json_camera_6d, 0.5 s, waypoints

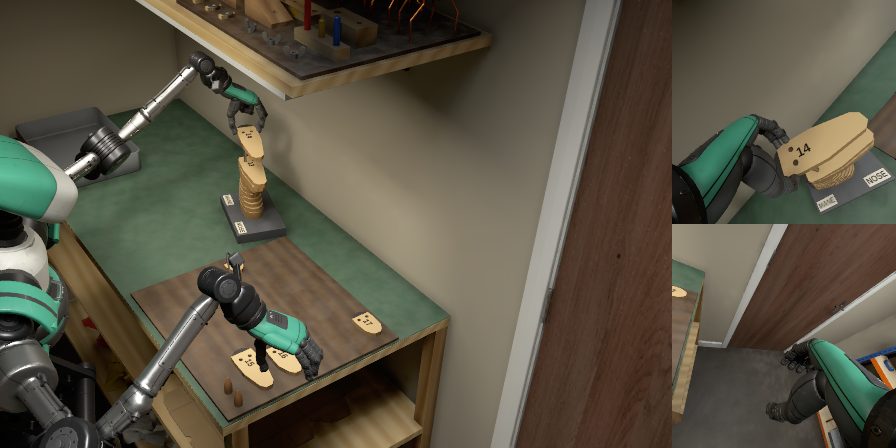R -88 248 1366, -2 83 56, 100 -1 5, 61, tips 15 9 124, 21 85 126, 4 85 125, -12 86 122, -28 88 109. L -242 -260 2105, -1 83 56, -95 17 -27, 48, tips 15 -14 124, 24 -77 125, 6 -76 125, -10 -43 56, -22 -42 51. Base. Camera 1248, 3 -83 -56
{"right": {"position": [-0.088, 0.248, 1.366], "rotation": [-0.051, -0.562, 0.826, 0.998, -0.011, 0.054], "gripper": 0.061, "thumb": [0.015, 0.009, 0.124], "index": [0.021, 0.085, 0.126], "middle": [0.004, 0.085, 0.125], "ring": [-0.012, 0.086, 0.122], "little": [-0.028, 0.088, 0.109]}, "left": {"position": [-0.242, -0.260, 2.105], "rotation": [0.317, 0.535, -0.783, -0.948, 0.169, -0.269], "gripper": 0.048, "thumb": [0.015, -0.014, 0.124], "index": [0.024, -0.077, 0.125], "middle": [0.006, -0.076, 0.125], "ring": [-0.010, -0.043, 0.056], "little": [-0.022, -0.042, 0.051]}, "base": [0.000, 0.000, 0.000]}

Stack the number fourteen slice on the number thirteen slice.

{"right": {"position": [-0.088, 0.248, 1.366], "rotation": [-0.051, -0.562, 0.825, 0.998, -0.011, 0.054], "gripper": 0.062, "thumb": [0.015, 0.008, 0.124], "index": [0.021, 0.085, 0.126], "middle": [0.004, 0.085, 0.125], "ring": [-0.012, 0.086, 0.122], "little": [-0.028, 0.088, 0.109]}, "left": {"position": [-0.240, -0.252, 2.112], "rotation": [0.318, 0.536, -0.782, -0.948, 0.172, -0.267], "gripper": 0.033, "thumb": [0.016, -0.036, 0.120], "index": [0.023, -0.066, 0.124], "middle": [0.006, -0.067, 0.123], "ring": [-0.010, -0.044, 0.056], "little": [-0.022, -0.042, 0.051]}, "base": [0.000, 0.000, 0.000]}
